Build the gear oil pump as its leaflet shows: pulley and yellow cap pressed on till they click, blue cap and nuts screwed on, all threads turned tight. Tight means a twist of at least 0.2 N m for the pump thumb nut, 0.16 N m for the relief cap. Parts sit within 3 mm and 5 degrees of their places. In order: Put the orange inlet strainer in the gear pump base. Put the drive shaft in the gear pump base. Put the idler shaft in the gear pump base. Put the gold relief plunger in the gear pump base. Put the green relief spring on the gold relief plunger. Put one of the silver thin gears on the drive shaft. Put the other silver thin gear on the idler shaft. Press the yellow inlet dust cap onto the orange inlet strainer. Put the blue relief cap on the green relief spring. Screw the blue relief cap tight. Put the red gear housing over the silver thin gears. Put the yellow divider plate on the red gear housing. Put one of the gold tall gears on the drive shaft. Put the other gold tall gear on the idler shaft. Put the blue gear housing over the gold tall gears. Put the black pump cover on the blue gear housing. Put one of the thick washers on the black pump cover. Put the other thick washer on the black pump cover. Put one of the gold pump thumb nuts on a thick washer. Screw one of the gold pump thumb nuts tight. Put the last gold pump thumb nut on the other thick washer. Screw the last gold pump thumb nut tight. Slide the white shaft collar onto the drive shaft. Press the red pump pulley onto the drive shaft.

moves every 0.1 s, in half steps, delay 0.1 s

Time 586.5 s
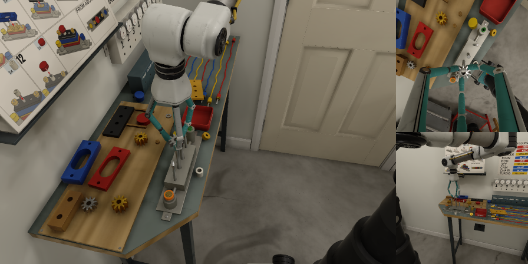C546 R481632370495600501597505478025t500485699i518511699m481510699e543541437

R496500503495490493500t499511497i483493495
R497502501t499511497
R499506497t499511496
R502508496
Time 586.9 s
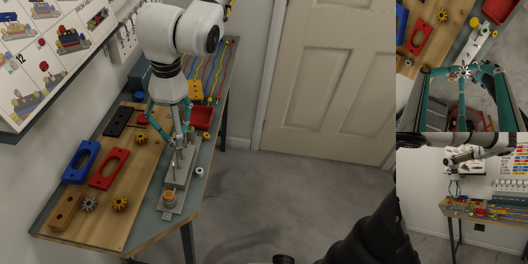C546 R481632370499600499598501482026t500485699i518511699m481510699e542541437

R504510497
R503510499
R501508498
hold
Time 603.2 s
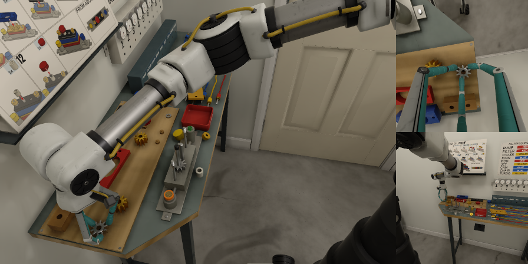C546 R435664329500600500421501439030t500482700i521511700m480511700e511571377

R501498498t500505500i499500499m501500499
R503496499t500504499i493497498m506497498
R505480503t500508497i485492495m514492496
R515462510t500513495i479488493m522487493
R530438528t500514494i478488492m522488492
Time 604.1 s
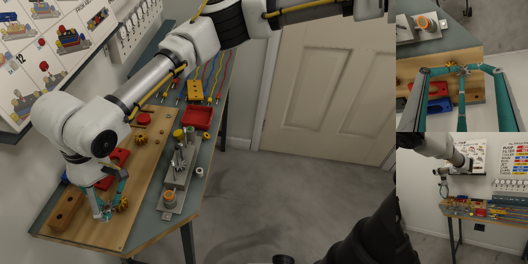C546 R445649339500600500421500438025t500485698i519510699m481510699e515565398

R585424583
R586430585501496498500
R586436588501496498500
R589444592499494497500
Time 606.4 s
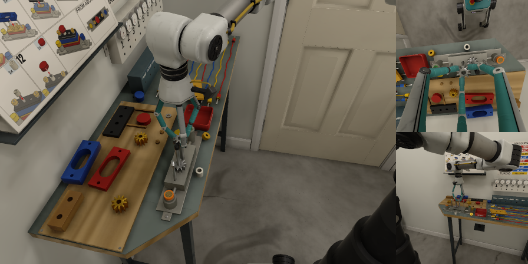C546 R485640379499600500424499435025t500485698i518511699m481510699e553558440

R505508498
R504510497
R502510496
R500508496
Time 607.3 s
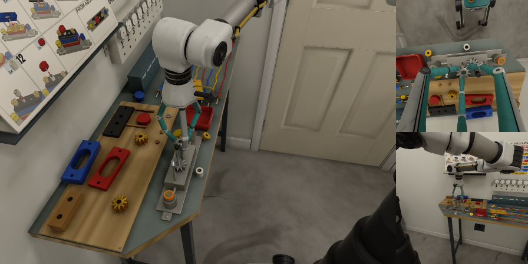C546 R485643379497600498425497434025t500485698i518511699m481510699e555559440

R501528498
R502546496
R502550496
R501542498
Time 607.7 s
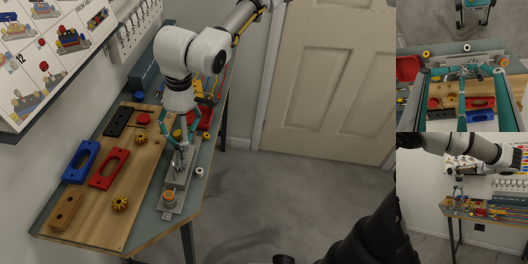C546 R485649379497600498425497434025t500485698i518511699m481510699e555562440

R503530499
R503516499
hold
R502500496
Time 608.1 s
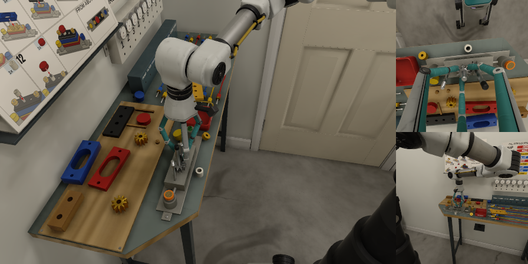C546 R485654379497600498425497434025t500485698i518511699m481510699e555564439

hold
Ri478491493m522490492
hold
hold
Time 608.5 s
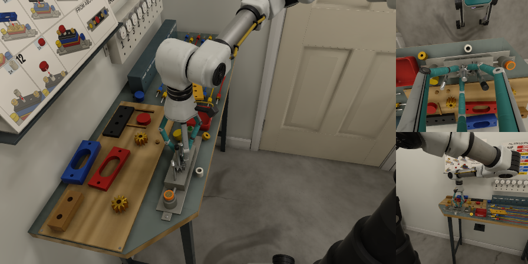C546 R485654379497600498425497434025t500485698i518511699m481510699e555564439

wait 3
Rt500506499i489495497m512495497
R501496498t500501500i500500501m500500501
Rt500499500i501500500m499500500
Rt500498499i501501499m499501499
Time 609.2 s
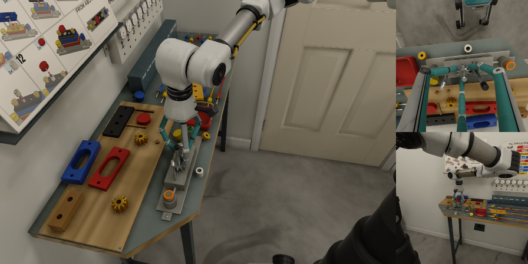C546 R485654379497600498425497434028t500484699i520512700m480511700e555564439

R502496496t500498499i501501499m499501499
Rt500497500i502501500m498501500
Rt500490501i506503500m494504500
R502494496t500490501i505502500m496503500
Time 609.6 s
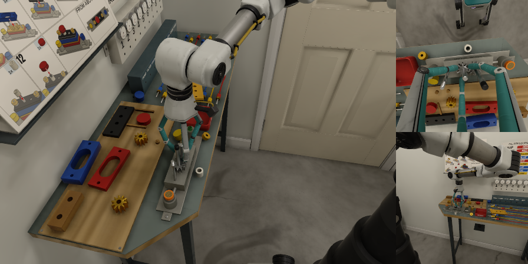C546 R485653379497600498425497434036t500479699i522513700m477513700e555564439

R502478496500502500500i502501500m498501500
R504458497497506501500
R506440501496512498500
R510432508495518497500
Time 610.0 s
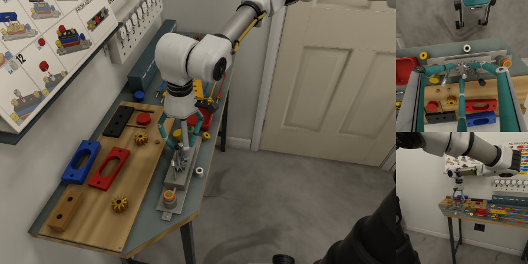C546 R485648379497600497423496436044t500472699i525514700m475514700e556562440

R509440530496522491500e516460520
R504456555498524487500e519464519
R481478567498524483500t500499501
R456498567498524478500
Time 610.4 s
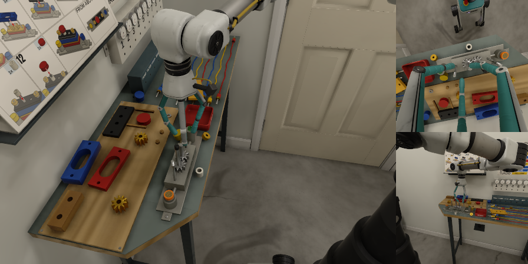C546 R486640385502600496416499446044t500472699i525514700m475514700e557558442

R438524564498518474500
R433546564498512470500
R452566572498506470500
R478576577500502470500
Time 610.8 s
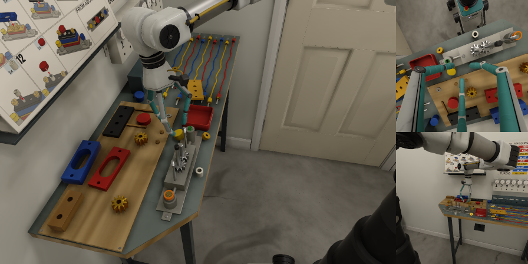C546 R476647398519598493412514455044t500471700i525514700m475514700e547559436

R500572566501500478500
R509560546501500485500
R511536522
R507516508501500498500
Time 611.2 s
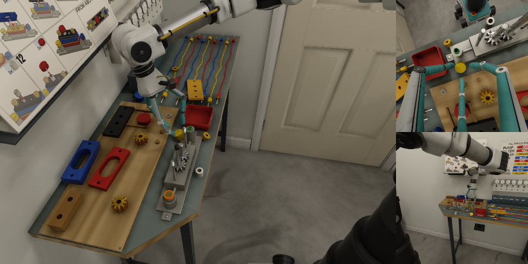C546 R477657407530595492414524455044t500471700i525514700m475514700e542563432

hold
hold
hold
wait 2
R502496496
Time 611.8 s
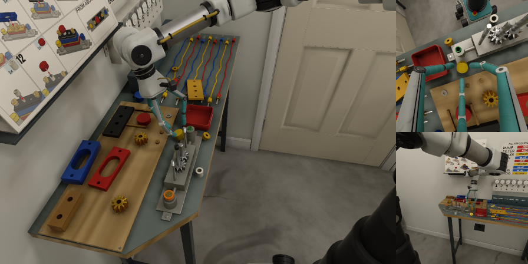C546 R477658408530595493414524455044t500471700i525514700m475514700e542563431

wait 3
R502506496499500497500
R505514496501500494500
R507522495499500493500
R507524495499500493500
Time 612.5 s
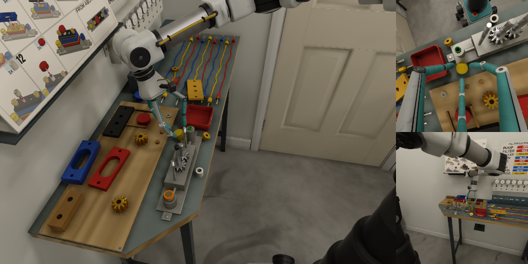C546 R478660407533594493415526455044t500471700i525514700m475514700e541565430

R507518495
R506512497500500496500
hold
hold
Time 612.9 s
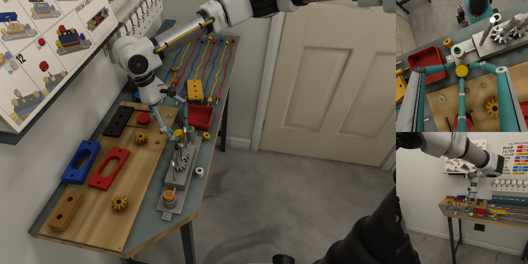C546 R479663407536593492415529455044t500471700i525514700m475514700e540566428

hold
R502498496t500504500i497498500m503499500
R502500496t500506500i495497500m505497500
Rt500506500
Rt500506500i495497500m505497500
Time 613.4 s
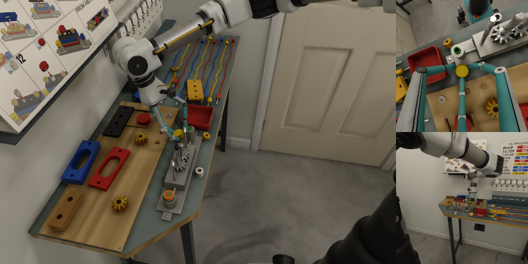C546 R479664407536593492415529455034t500477700i520512700m479512700e540567428

Rt500506500i495497500m505497500
Rt500502500i495497500m501500500
Rt500508497i491495497m509495497
R500494496501500503500t500515494i483490493m518489493
R499478493501496510500i483490493m519489493e515486518
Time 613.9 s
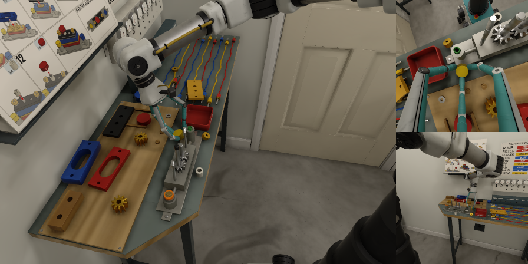C546 R479664407536593492415529455029t500480700i518511700m481511700e540566428

R496456482503494520500e527472533
R489430458506490531500t500513496
R483414427508488536500m518488493
R478408399506490531500
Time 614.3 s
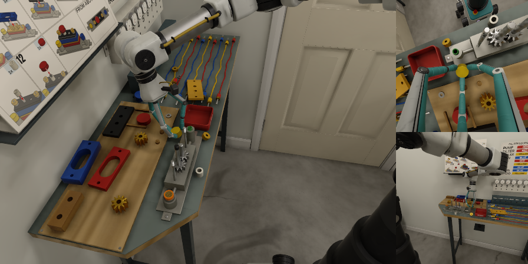C546 R477657403524597496414519452028t500481699i517511700m481512700e545561434

R475410384505494521500
R476420373503500511500i483490493
R477428367502504505500
R484440359503506504500t500514496i482489493m519487492e437492452
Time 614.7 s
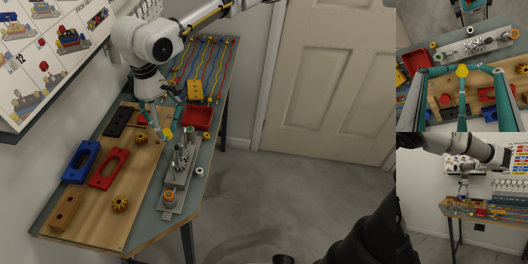C546 R472642384512599499414510450028t500481699i517511699m481511700e540559431

R489454357502506505500m520487492e439496449
R498476362501506507500i481488493m521487492e447502451
R508504372500506509500t500515496
R526538394500504512500i480488492
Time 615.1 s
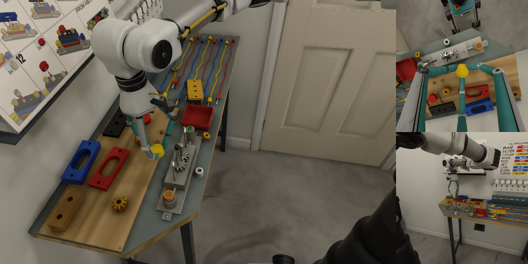C546 R470636361508600500412507453028t500481699i517510699m481511699e530559422

R540566415500502513500t500516495m522486491
R542574443499502511500i479488492
R534564464498500508500t500517495
R519538483i478488491m523486491
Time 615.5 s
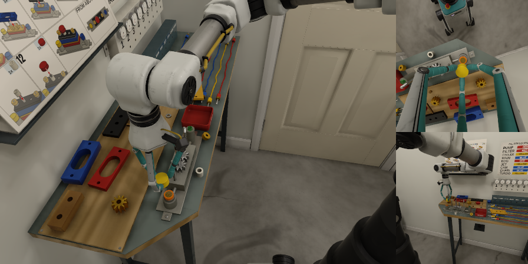C546 R475646347502600500411501455028t500480699i517510699m482511699e530567419

Ri478487491
R504504497t500518494m524485490
Ri477487491
Ri476486490m525484489
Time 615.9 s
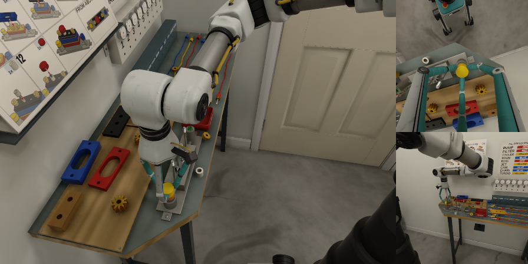C546 R477650346500600499411500454028t500481699i517510699m482511699e531569419

hold
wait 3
R502500496502502501500
R502504496501502503500
R504508497
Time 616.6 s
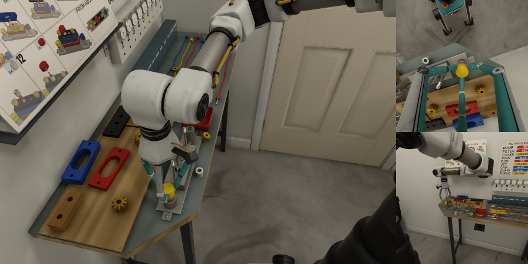C546 R477650346500600500411500455027t500481699i517510699m482511699e531569419

R504510497501500503500
R503510499
R501510498
R501510498
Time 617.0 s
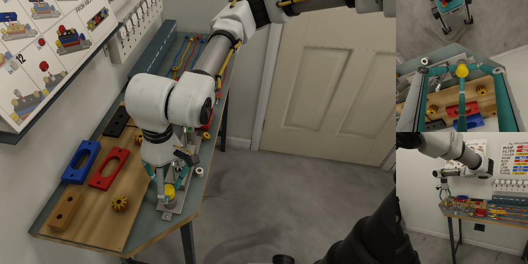C546 R477652346499600500411499455027t500481699i517510699m482511699e532570419

R502510496
R502510496
R502510496
R501510498
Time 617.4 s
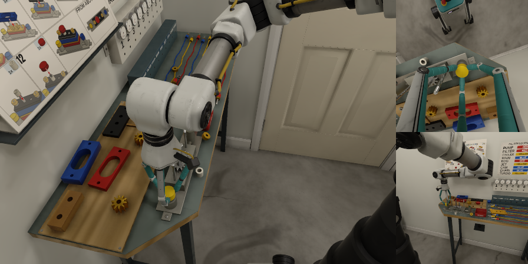C546 R477654346499600500411499455027t500481699i517510699m482511699e532571418

R501510498
R503512499
R501498498
hold
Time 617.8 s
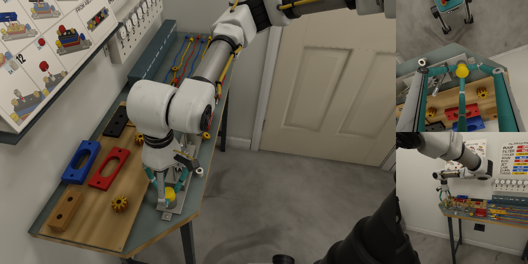C546 R477655346499600500411499455027t500481698i517511699m482511699e532571418

hold
hold
hold
hold
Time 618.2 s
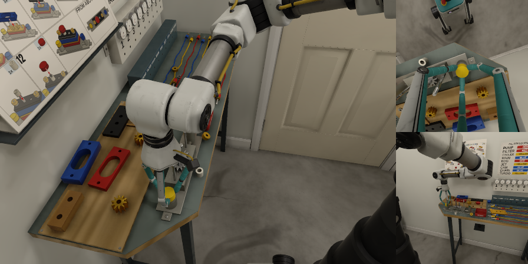C546 R477654346499600500411499455027t500481698i517510699m482511699e532571418

hold
R503502499
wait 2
R501504498
hold
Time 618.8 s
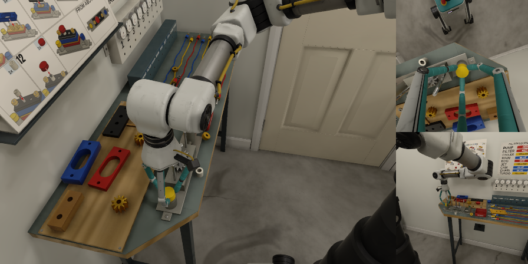C546 R477655346499600500411499455027t500481698i517511699m482511699e532571418

R503502499
R503500499t500517496m524483490
hold
R504500497
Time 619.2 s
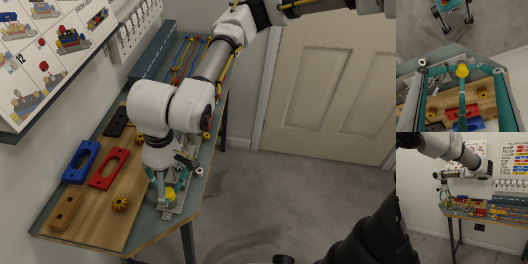C546 R477655346499600500411499455027t500481699i517511699m481511699e532571418

R504498497
R500496496
R499498497
R499502497
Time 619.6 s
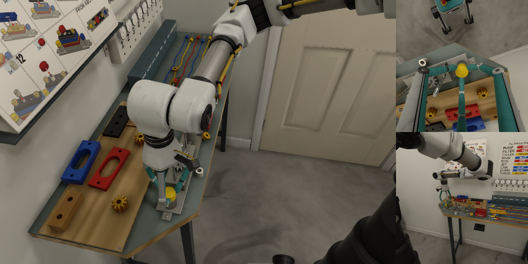C546 R477655346499600500411499455027t500480700i516510699m481510699e532571418

R501506498t499519494i477487490m526485489
R501506498
R501506498
R501506498
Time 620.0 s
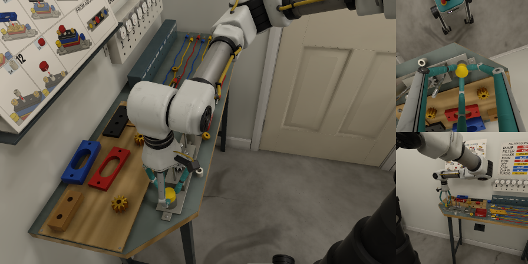C546 R477656346499600500411499455027t500480699i517510699m481510699e532572418

R501508498
hold
R501508498
hold
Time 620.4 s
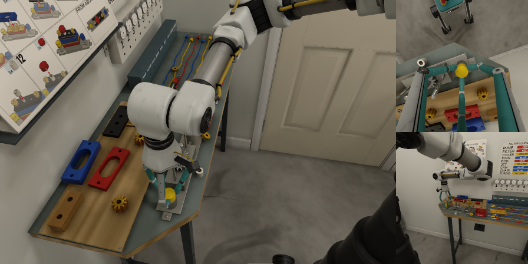C546 R477656346499600500411499455027t500480699i517510698m482510699e532572418

R502506496
R504504497
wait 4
R501498498
hold
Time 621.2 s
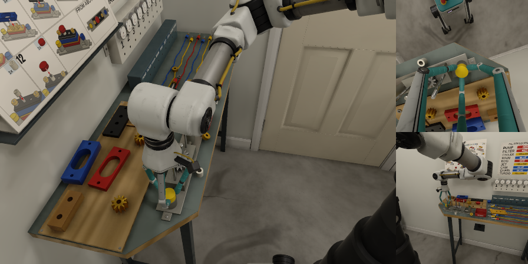C546 R477656346499600500411499455027t500480699i516510699m481510699e532572418

hold
hold
Rt499519494i478487491m525485490
Rt499520493i476485490m527483488
R501502498t499525491i471482487m532480485
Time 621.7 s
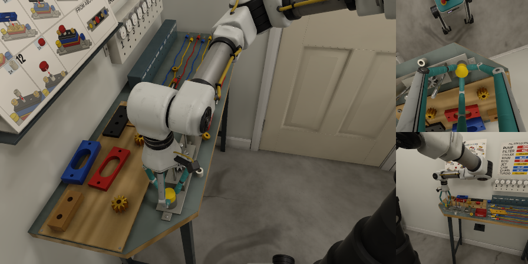C546 R477656346499600500411499455027t500480699i517510699m482510699e532572418

R501506498t499525491i470482486
R501510498t499525491m533480485
R501514498t499525491
R501518498
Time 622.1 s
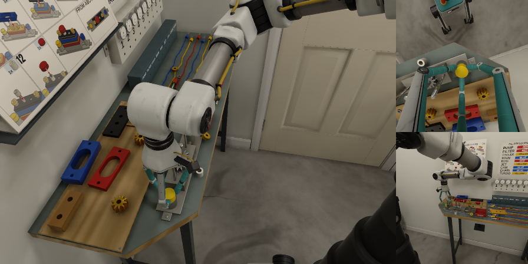C546 R476656346499600500411499455027t500480699i517509698m482510699e532572418

R501520498
R501522498
Rt500527490i469483486m532482486
R503520499
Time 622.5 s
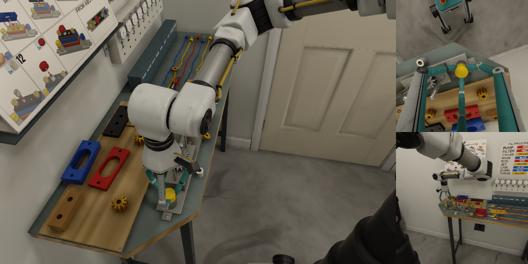C546 R476657345498600500411498455027t500479699i516508698m482509698e532573417

hold
hold
R503522499t500530489i466481484m536480483
R503524499t500533487i463479482m539478481
R503528499i462479481
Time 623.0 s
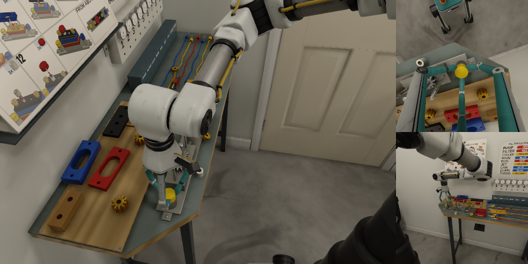C546 R476657345498600500411498455026t500480698i516508698m482510698e532573417

R501528498m539478481
hold
hold
hold
R503514499t500526492i471484488m530483487
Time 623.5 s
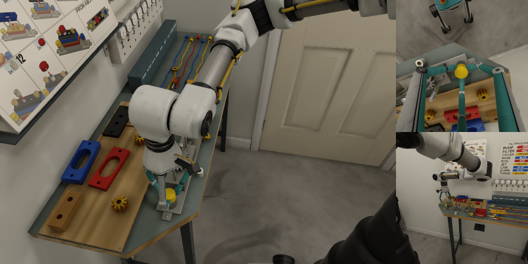C546 R476658345498600500411498455026t500479698i516508697m482510698e532573417

R503504499t500509498i490494497m511494497
R502502501t500499500i501500500m500500501
R502500501t500499500i501500500m499500500
R506488501t500498500i501501500m499501500
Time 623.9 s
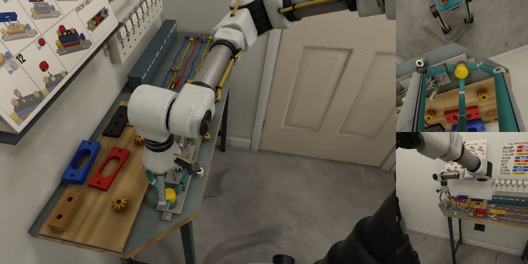C546 R476657345499600500411499455031t500477698i518509698m481511699e532573417

R509470505503500499500t500498500i501501500m498501500
R511446513505500498500t500495500i505503500m495502500
R515426522507498495500i506504501m495503500
R511406538510498494500t500497501
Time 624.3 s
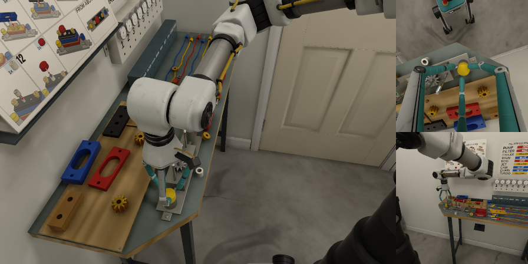C546 R478650348500600502411501455041t500473698i523512698m476513699e532570419

R507394554514496492500t500498501e496434528
R488400573515494494500e498430529
R466420588514492496500
R446454603510490499500
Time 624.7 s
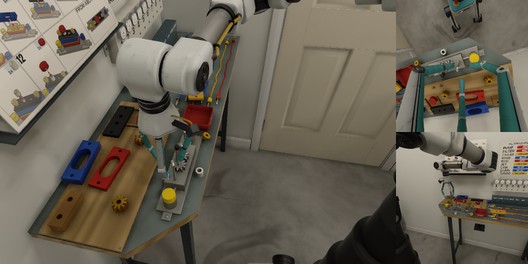C546 R477636358502600509412506453045t500471699i525514699m475515699e532561423

R434482612508490502500
R431506617504490505500
R431522617505492507500
R437532620503494511500
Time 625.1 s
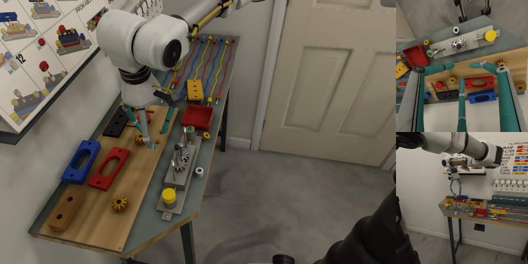C546 R464633380500599513415507447045t500471699i525514699m475515699e535556428

R443540621502494513500
R452544626501494514500e537504529
R458544627501494514500
R466542629500496516500
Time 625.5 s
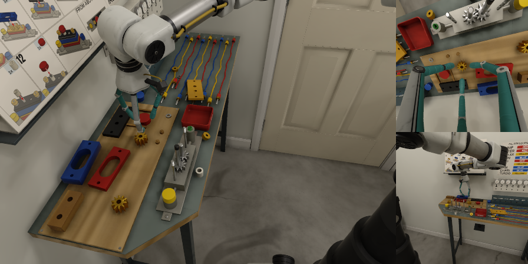C546 R455640399494599513417503445045t500471699i525514699m475515699e539557431

R470540630500496516500
R477540633500498516500
R481538635500498516500
R483536636500498516500
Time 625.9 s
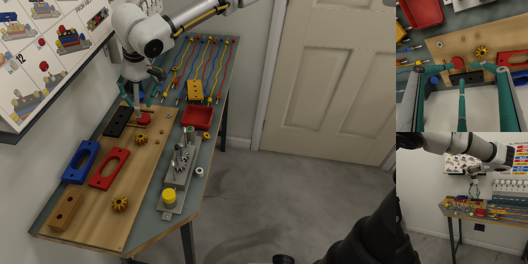C546 R449648425485598512418494443046t500471699i525514699m475515699e548559437

R484534635501498514500e521506511
R483530627
R480528617504500505500
R481524590
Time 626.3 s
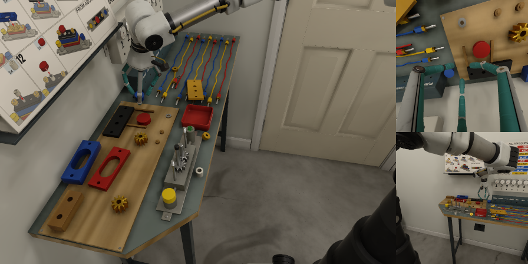C546 R445654448479597512419490442046t500471699i525514699m475515699e550560438

R484522562
R493514530
hold
hold
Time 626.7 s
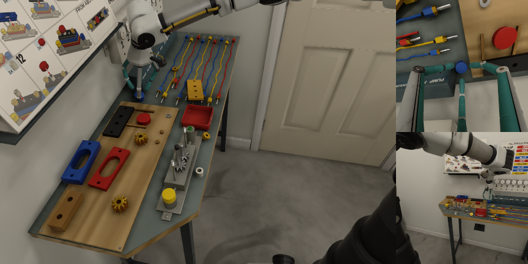C546 R442658456479597513419490442046t500471699i525514699m475515699e547561435

R501496498
hold
hold
R502496496
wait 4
R501506498504498502500
R499514497506498506500
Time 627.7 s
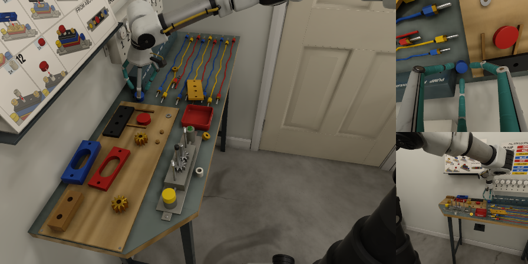C546 R442658456478597514419490442046t500471699i525514699m475515699e547561435

R498524499506498506500
R499524502
R499520502
R500514500
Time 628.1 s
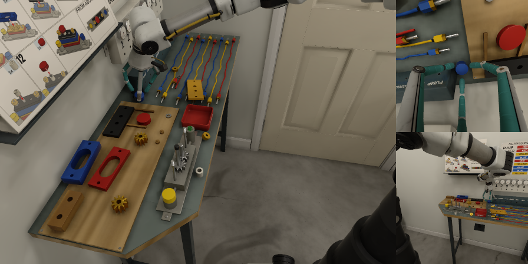C546 R442662457476596516420490441046t500471699i525514699m475515699e547564434

hold
R501500498
hold
hold
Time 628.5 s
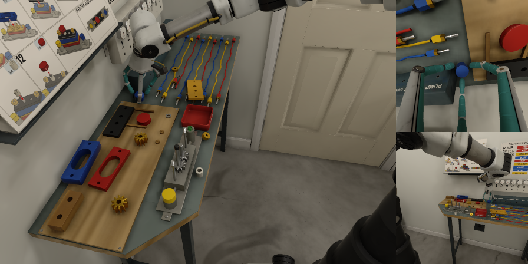C546 R441664457476596516420490441046t500471699i525514699m475515699e546565434

hold
hold
hold
R503494495
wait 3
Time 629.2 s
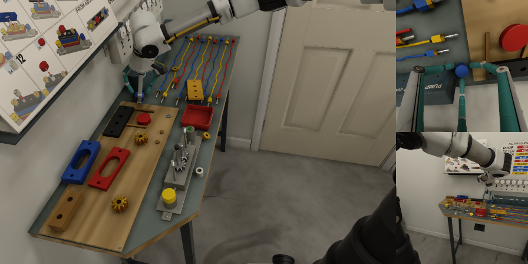C546 R441663457476596516420490441046t500471699i525514699m475515699e546565434

hold
R504498497t500504500i496498500m503498500
hold
Rt500504500m503498500
R501498498t500504500i496498500m503498500
Rt500504500i496498500m503498500
